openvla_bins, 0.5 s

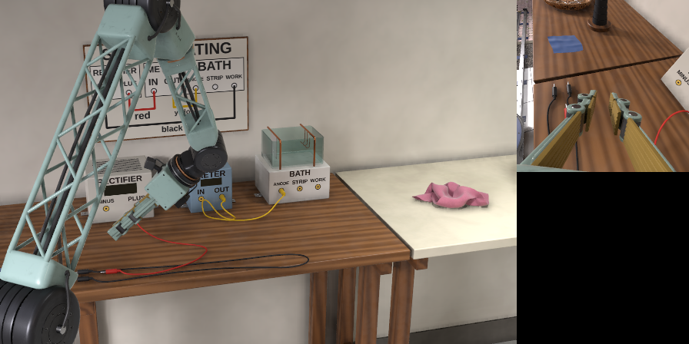R -362 146 2026, -71 60 38, 18 -36 91, 27. Base. Camera 948, 0 -93 -35

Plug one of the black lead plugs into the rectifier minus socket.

115 164 96 127 66 105 39 128 128 128
